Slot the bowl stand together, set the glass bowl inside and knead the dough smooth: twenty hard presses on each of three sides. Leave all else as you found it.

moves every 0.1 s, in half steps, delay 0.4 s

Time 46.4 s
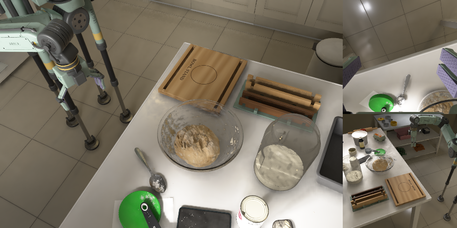C554 R419682405500600500572500569120e339644440

hold
R500494500
R500480500e500482500
R500466500e500464500
R500458500e500456500
R500468500e498464501
R500480500e500476500
Re500494500
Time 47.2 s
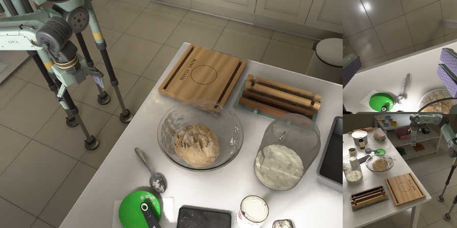C554 R419679405500600500572500569120e339643440

hold
hold
hold
R503500503500500500460
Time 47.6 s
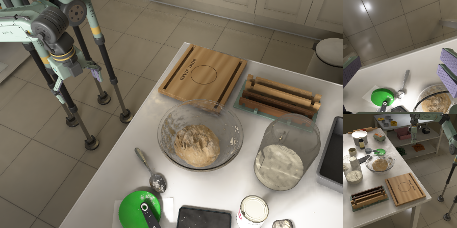C554 R419673405500600500572500569120e339635440

R525504522500498500460
R549508547500498500460
R566512564500498500460e531486485
R574514571500496500460e541480482
R577514574500496500460e550480480
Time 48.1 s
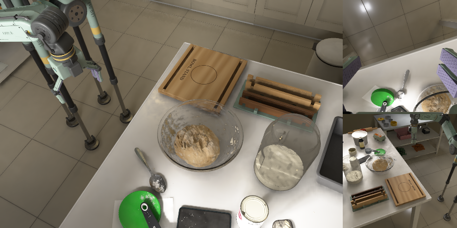C554 R419673405500600500572500569120e339635440

R580516577500496500460e557488475
R580514577502496499460e566512463
R580514577501496498460e573512463
R578514576501496498460e577502470
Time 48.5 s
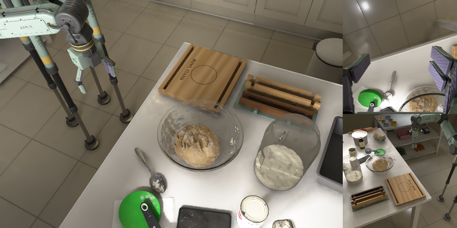C554 R432676417500600500571500571093e345632437

R578514576500496500468e588514467
R580514577500496500500e596514471
R579516575502496499500e594498486
R578514576501496498500e599506489
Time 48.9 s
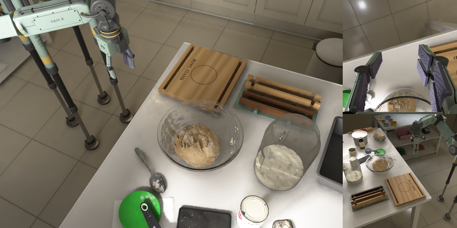C554 R449679434500600500569500573056e360632430

R577514574499496498500e605522489
R579516573500496500500e606512499
R579516575502496499500e603498512
R578512576501496498500e597494520
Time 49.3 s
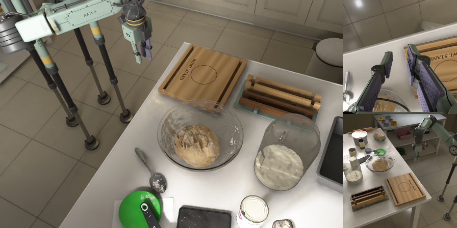C554 R466682451499600500567501575024e380632425

R577512574e602512521
R572514569499496498500e600528522
R562512559
R537508535
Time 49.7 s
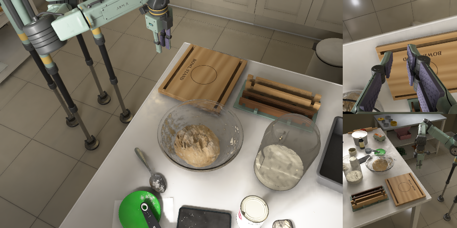C554 R483685467499600500564501577024e404634426

hold
hold
R499498498
hold
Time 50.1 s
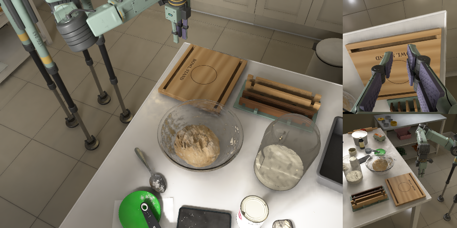C554 R498688483499600500562501578024e425638431

B504498501
B512493503
B521488505
B529484507
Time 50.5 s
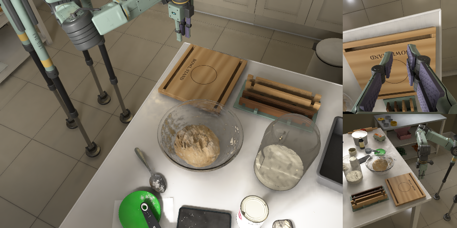C554 R500688484500600500562500578024e426638432

B536480510
B543476512
B549473513
B553470513
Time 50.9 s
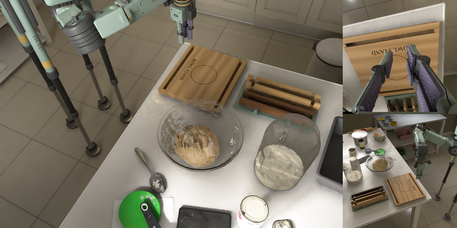C554 R502688479500600500562500579024e429638428

B557469514
B558468515
B559467516
B559467516
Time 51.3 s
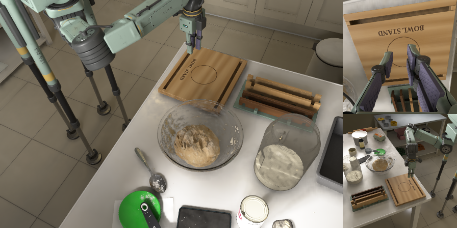C554 R510688463500600500559500581024e438638410

B558468515
B557469514
B552471513
B548474512
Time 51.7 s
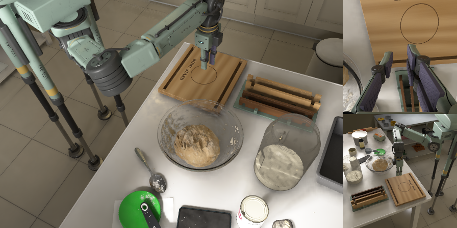C554 R522688442500600500555500584024e452638386

B542477511
B535480510
B527485507
B520489505
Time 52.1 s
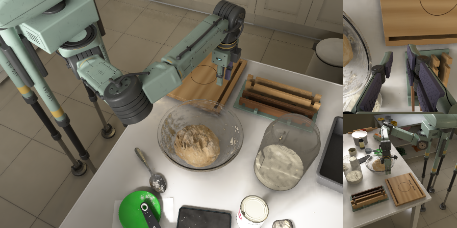C554 R533688423500600500551500586024e466638364

B511494503
hold
hold
hold
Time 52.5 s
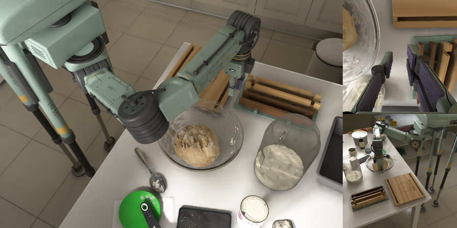C554 R541688412500600500549500587024e476638350

hold
hold
hold
R514502521
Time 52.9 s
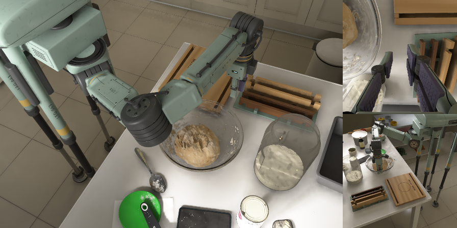C554 R542688411500600500549500587024e478638348

R531506545500498500500
R543510563500496500500
R549512569500496500500e559500556
R552510573500496500500
R552510575500496500500
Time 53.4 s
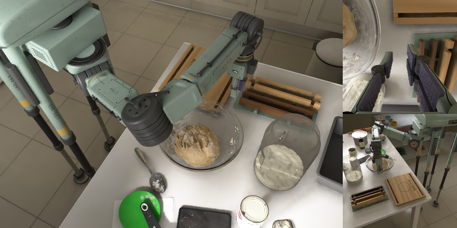C554 R543688413500600500549500587024e480638349

R552512573
R549510571501496498500e548506567
R542508561e537504558
R532506547e528504546
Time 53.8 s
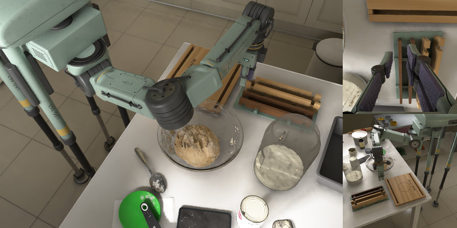C554 R553691427499600500546501589024e493639361

R517504524499498498500
R506502507
R500500500
hold
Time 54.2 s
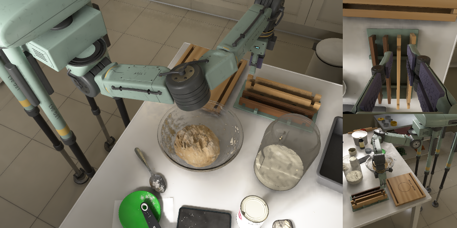C554 R563693442499600500544500590024e503640375

R504502499
R526512490
R552526479
R571536472
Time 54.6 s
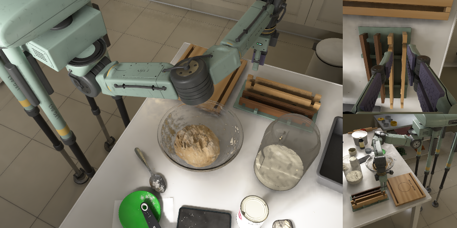C554 R565693445500600499543500590024e505641379

R581542469500502500500e521530531
R579542469e521528536
R573544471e522530540
R552544479e516530529
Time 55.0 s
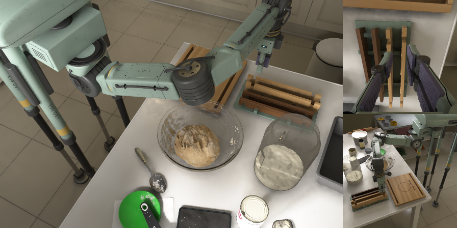C554 R571696443500600500543500590024e507643380

R528544490e510526514
R511542495e504520501
R504540499e501518496
R502522499
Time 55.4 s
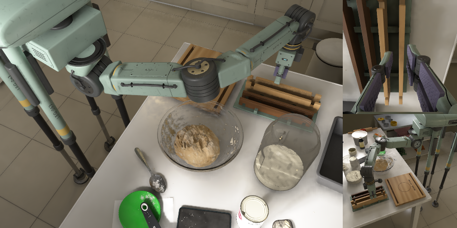C554 R588705437499600500544500590024e512650388

R500506500
hold
R500500500500500500476
hold
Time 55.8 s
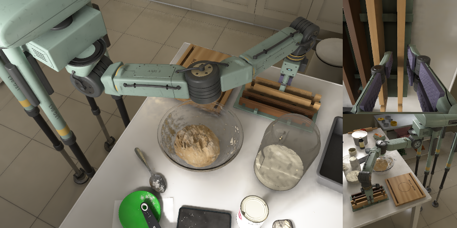C554 R592715435500600500544500590024e513655390

hold
hold
hold
hold
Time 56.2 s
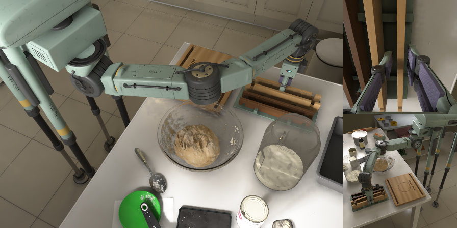C554 R592715435500600500544500590024e513656390

hold
hold
hold
hold
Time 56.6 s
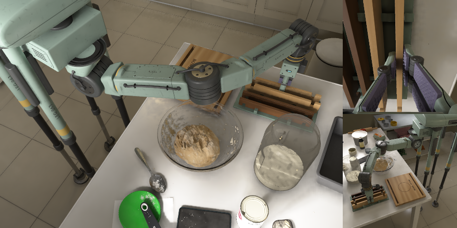C554 R592715435500600500544500590010e513656390

R500470500
R500440500
R498420501
R497420503500498500500e496458514
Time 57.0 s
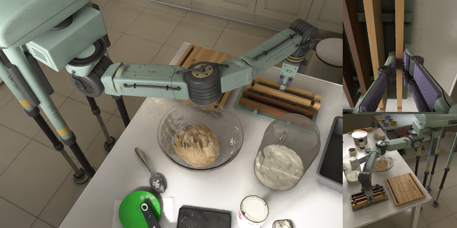C554 R592715435500600500544500590010e513656390

R481440505500490500500
R463468508500478500500
R460490511500470500500
R462498511501464502500
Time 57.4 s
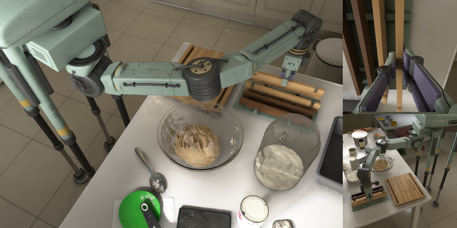C554 R591705435500600500544500590010e513651391

R463500510501464502500
R463500510501464502500e489496476
R463500510501464502500e490494480
R464500512500464500500e490496480
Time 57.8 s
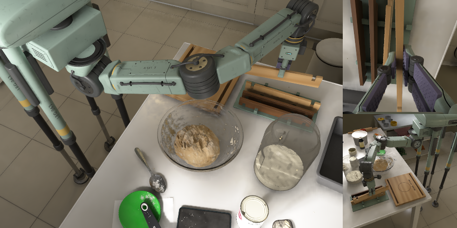C554 R585696437501600500530500595010e510646387

R463500510500464500500e490500480
R463498510501462502500e491500482
R463498510501464502500
R463498510500464500500
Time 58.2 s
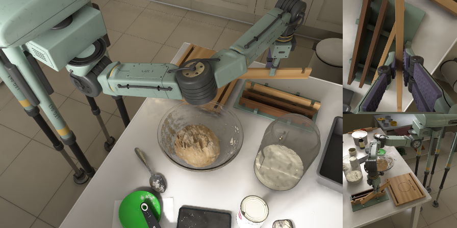C554 R577696439500600500503500600010e508645382

R463500510500464500500
R463500510501464502500
R463500510501464502500
R465500510500464500500e492498488
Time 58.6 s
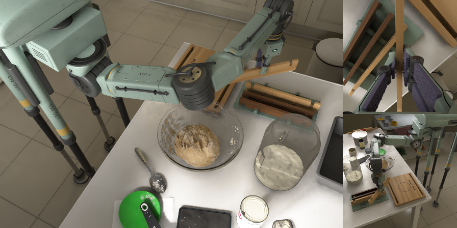C554 R569696442500600500475500597010e506645377

R465500510500464500500e493496490
R463500510500464500500e495500491
R463500510501464502500e495504489
R463500510501464502500
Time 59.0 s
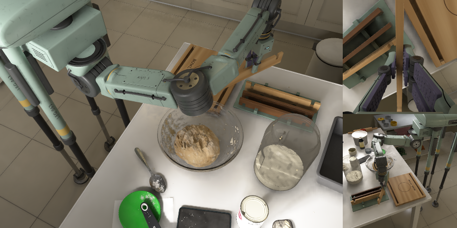C554 R561696444500600500450500586010e505647374

R463500510500464500500
R464504512498464501500
R467512509499474502500
R471518508501486502500
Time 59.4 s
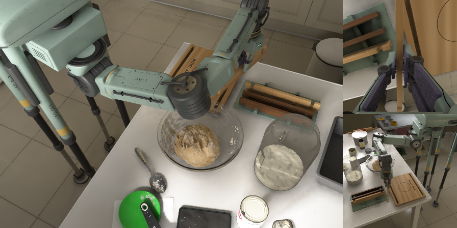C554 R553696446500600500428500569010e503646371

R483514505
hold
R500500500500500500500
hold
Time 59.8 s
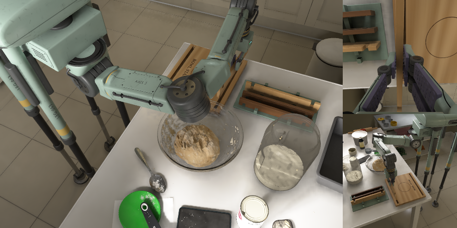C554 R545698448500600500413500549010e503648370

R500504500
R501526498496500501500e503502503
R501546496493500504500e505510505
R499546496495500504500e505514503
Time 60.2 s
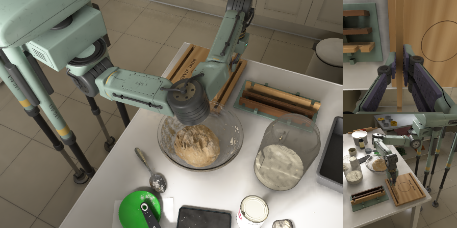C554 R543700449500600500412500547010e502650369

R499536498
R500522500
R500512500
R504506499
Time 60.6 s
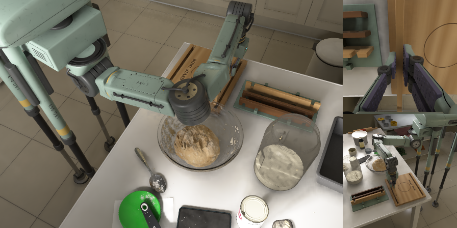C554 R543706448498600497412500547010e503651370

R506504498
R505506503
R502508508
R502512506
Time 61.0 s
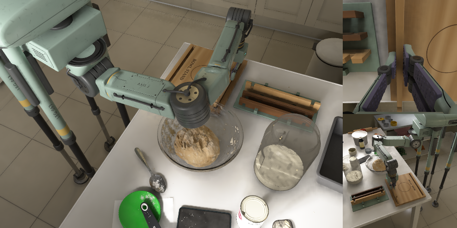C554 R543710448498600497412500547010e504653369

R501516502503500497500
R499524498505500496500
R499526496505500496500
R499514496
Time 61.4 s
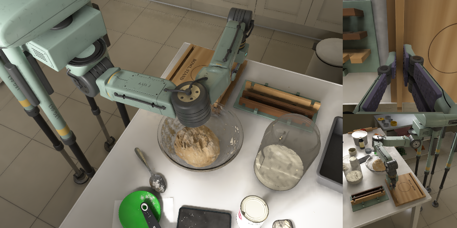C554 R544712449498600496412500547010e504654370

R499504498
hold
R499502498
hold
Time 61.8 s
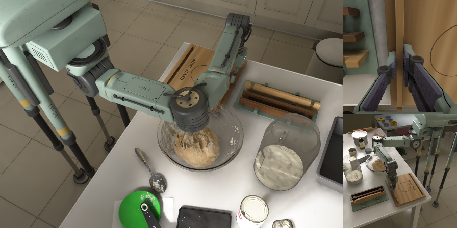C554 R544715449500600499412500547010e503657368

hold
R499504498500500500514
hold
hold
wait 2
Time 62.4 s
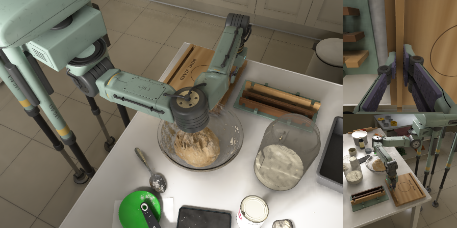C554 R544715448500600499412500547010e503657368

hold
R500484500
R500456500e496474501
R505440496500504500500e494464502
R517442493500510500500
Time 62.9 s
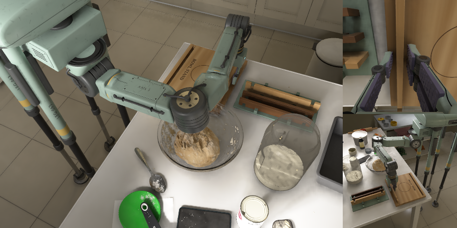C554 R544715448500600499412500547024e503657368

R524458489500524500500
R524480489500540500500
R524492489500550500500
R524496489500550500500e499488502
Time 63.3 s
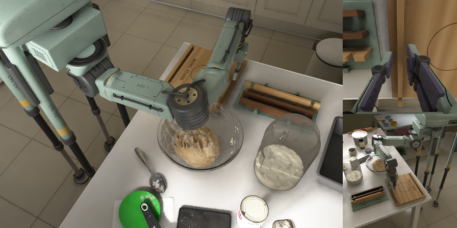C554 R544708448500600500412500548024e503652368

R523498487500550500500e496484501
R523498487500552500500
R524498489500552500500
R524498489500552500500
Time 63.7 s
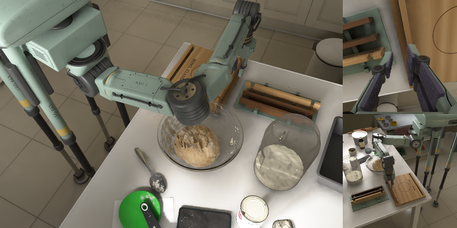C554 R549702446500600500428500570024e503649369

R524498489499552498500e499488504
R524496489499550498500e499488504
R522496490500550500500e499490504
R522498490500550500500e502492508
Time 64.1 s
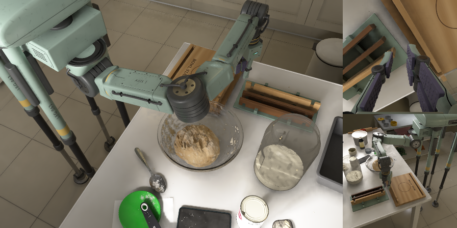C554 R555701443499600500460500592024e502647370

R524498489500552500500e502492508
R524498489500552500500e502492508
R520498490499546498500
R518498491499538498500
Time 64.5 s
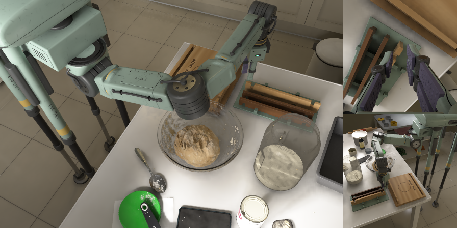C554 R560700441500600500498500600024e503645371

R511498495500524500500
R504500499500510500500
hold
R500500500
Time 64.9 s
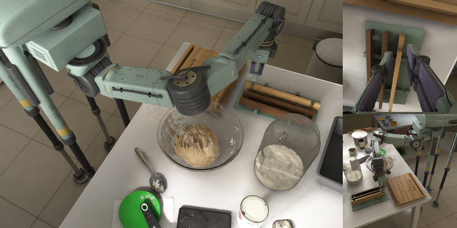C554 R565700438500600500535500594024e503644373

hold
R513504494
R534510482
R554516472
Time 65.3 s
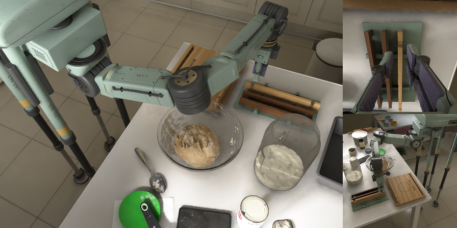C554 R566700438500600500546500589024e503643373

R569520464e517518522
R571524463e518518528
R567528464e518522528
R551532473e517522524
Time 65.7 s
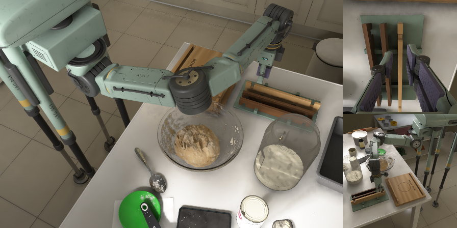C554 R571701435500600500545500589024e504645374

R531534485
R515536494
R505538496
R500530500
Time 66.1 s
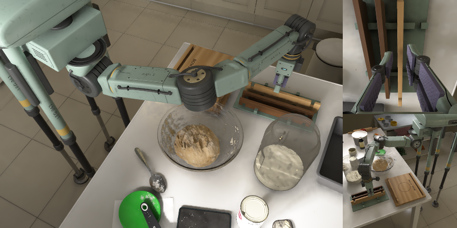C554 R586707428499600500545500589024e508649380

hold
hold
hold
R500500500500500500476
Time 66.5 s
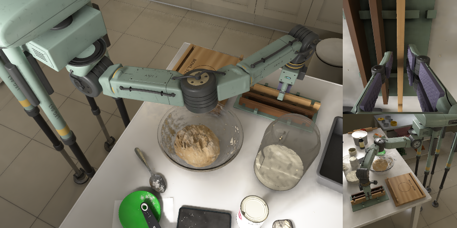C554 R588715426499600500545501589024e510654382

hold
hold
hold
hold
hold
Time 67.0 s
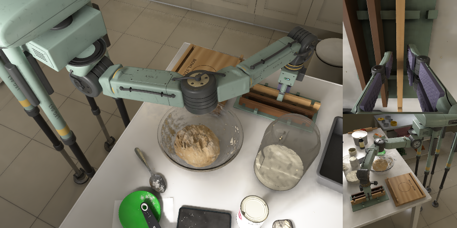C554 R588715426500600500545500589023e510655381

hold
hold
hold
hold
